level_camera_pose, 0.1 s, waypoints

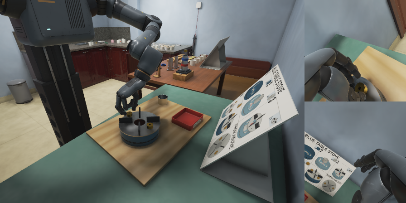R 70 -133 502, 0 100 0, 83 0 -56, 96, tips 17 -13 122, 29 106 123, 6 107 125, -18 107 121. L -100 322 532, 0 100 0, 85 0 53, 28, tips 17 -25 124, 26 -69 125, 6 -69 125, -13 -40 67. Camera 424, 0 47 88, 100 1 0
R517467375500600500583500444096t500500500i500500500m500500500r500500500 L475580383500600500585500553028t500500500i500500500m500500500r500500500

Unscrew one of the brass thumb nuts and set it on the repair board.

R517467376 L475580383500600500585500552029
